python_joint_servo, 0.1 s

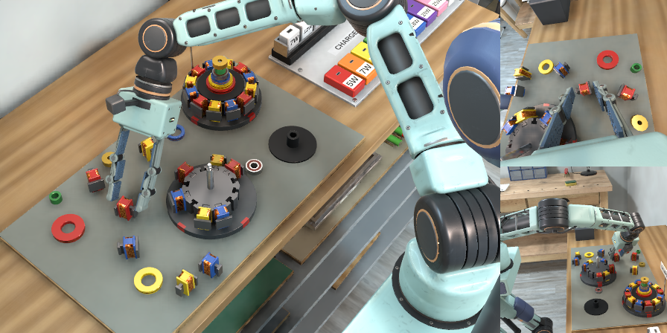R joints 37 67 62 84 -21 60 -89, 559 146 60, -16 58 -80, 97 26 -1, 46. Torso joints 306. Base. Camera -117 623 1106, 41 -49 -77, -77 -64 0
arm.servo_j([0.647, 1.172, 1.076, 1.461, -0.363, 1.052, -1.555])
arm.gripper.move(0.046)
torso.move(0.306)
base.move(0.000, 0.000, 0.000)

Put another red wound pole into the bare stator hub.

arm.servo_j([0.482, 0.945, 0.963, 1.533, -0.474, 1.016, -1.339])
arm.gripper.move(0.030)
